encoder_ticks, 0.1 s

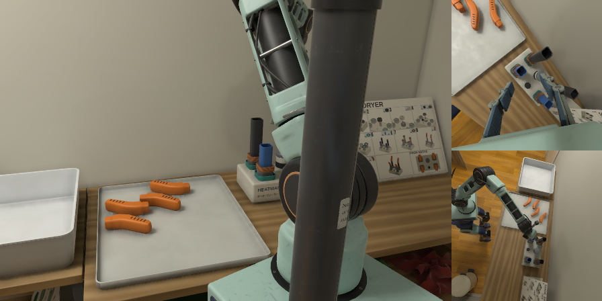R joints 2 36 -54 85 -135 -59 66, 544 -349 305, 34 -10 -94, 70 -64 32, 69. Torso joints 418. Base. Camera -317 415 608, 77 -52 -35, -56 -83 1
2069,2454,1435,3017,515,1372,2795,69,418,0,0,2048

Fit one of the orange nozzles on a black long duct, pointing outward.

2033,2430,1435,3028,474,1366,2738,68,418,0,0,2048
